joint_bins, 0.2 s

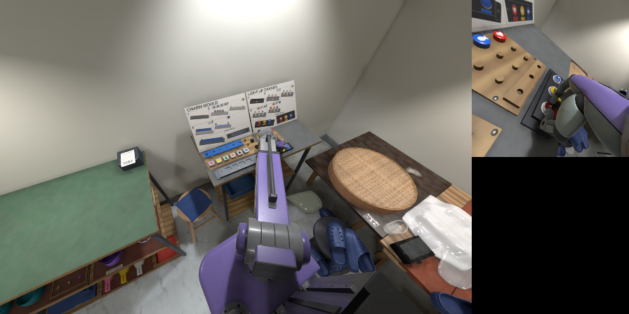R joints 39 78 97 143 62 -108, 489 -470 23, -1 -2 -100, -13 -99 2, 0, tips 17 33 104, 18 62 104, 7 33 76, -8 29 70, -17 31 61. Torso joints 659. Base. Head -31 50. Camera 21 130 814, 54 -33 -77, -52 -85 0

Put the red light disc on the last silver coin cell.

128 128 128 128 128 128 4 128 126 128 128 130 128 128 128 129 128 128 129 127 128 128 128 128 128 128 128 128
